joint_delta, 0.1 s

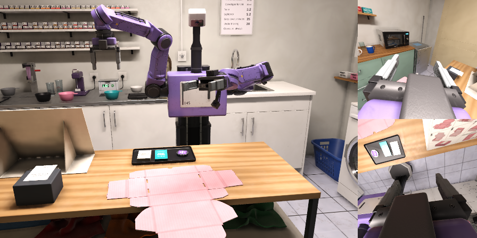R joints 160 -15 -60 79 71 -128 -6, 390 -439 1265, 0 0 -100, 0 -100 0, 94. L joints 113 12 71 61 11 5 -83, 748 -82 1229, 75 -66 1, -66 -75 -11, 94. Torso joints 697. Base. Camera 1643 -201 1384, -96 6 -28, 6 100 -1

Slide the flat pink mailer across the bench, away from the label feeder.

L475486501495337345689500 B500500500
